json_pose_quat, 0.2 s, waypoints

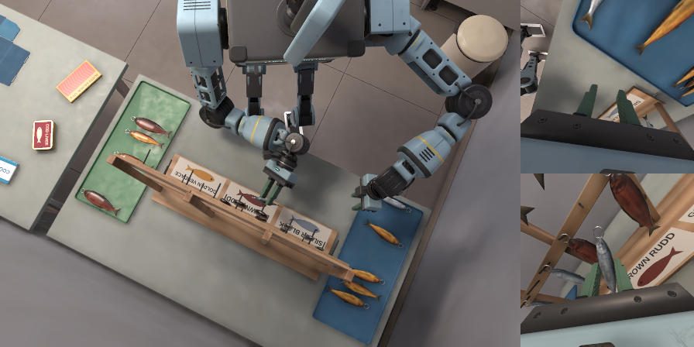R 496 -90 119, 80 -53 -29, -58 -57 -58, 25. L 516 213 85, 15 -29 -95, 98 -10 19, 36. Base. Camera 658 -124 1447, -18 1 -98, 6 100 0
{"right": {"position": [0.496, -0.090, 0.119], "rotation": [0.021, -0.655, 0.464, -0.596], "gripper": 0.025}, "left": {"position": [0.516, 0.213, 0.085], "rotation": [0.160, 0.741, 0.651, -0.037], "gripper": 0.036}, "base": [0.000, 0.000, 0.000]}

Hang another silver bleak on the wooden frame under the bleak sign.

{"right": {"position": [0.513, -0.061, 0.126], "rotation": [-0.011, -0.662, 0.402, -0.633], "gripper": 0.023}, "left": {"position": [0.518, 0.262, 0.078], "rotation": [0.099, 0.786, 0.609, -0.029]}}
